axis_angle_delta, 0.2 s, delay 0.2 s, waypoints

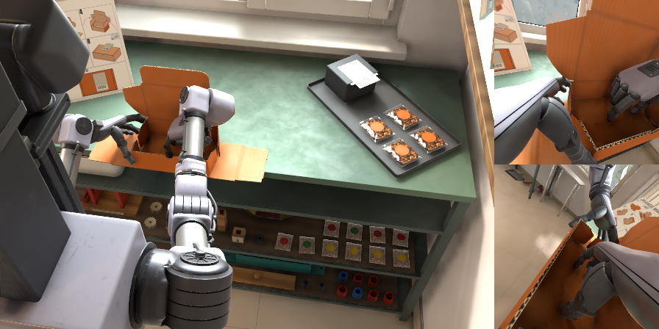R 625 -18 817, 5 1 -100, 6 100 1, 46, tips 15 4 124, 24 86 125, 5 44 72, -11 40 65, -27 38 58. L 623 107 837, -4 -70 -72, -100 1 4, 96, tips 13 21 118, 29 -129 109, 5 -135 114, -16 -106 122, -41 -108 99. Base. Camera -281 -364 1866, 64 12 -76, 16 -99 -2

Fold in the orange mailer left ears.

right position: 0.0 0.0 3.0; rotation: 0.14 0.27 -0.95 1.0; gripper: 4.4; thumb: 0.0 0.2 0.0; index: 0.0 0.1 0.0; middle: 0.0 0.0 0.2; ring: 0.0 0.0 0.0; little: 0.0 0.0 0.1
left position: -0.7 -0.1 -1.2; rotation: -0.11 0.99 -0.07 2.0; thumb: 0.0 -0.2 0.1; index: 0.0 0.0 0.1; middle: 0.0 0.0 0.0; ring: 0.0 -0.2 -0.2; little: 0.0 -0.1 -0.1
base: 0.0 0.0 0.0
